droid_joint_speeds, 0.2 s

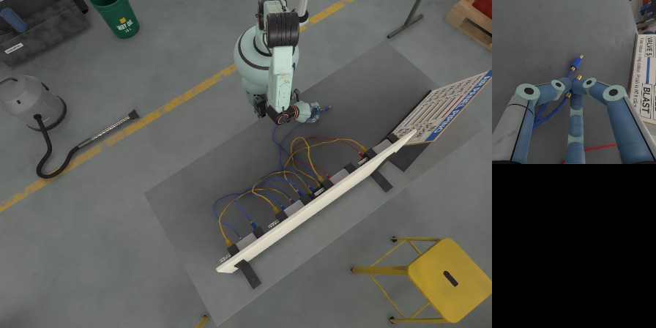R joints 32 46 120 -120 -61 71, 361 -15 896, 9 81 -58, 90 18 40, 5, tips 0 -12 146, 6 2 144, -10 10 147. Torso joints 314. Base. Camera 835 -601 2083, -35 14 -93, 55 83 -8

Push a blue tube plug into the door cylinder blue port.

[-0.01, 0.12, -0.04, 0.04, 0.04, -0.07, 1.00, 0.000, 0.000, 0.000, 0.000, 0.000, 0.000, 0.000, 0.000, 0.000, 0.000, 0.000, 0.000, 0.00]
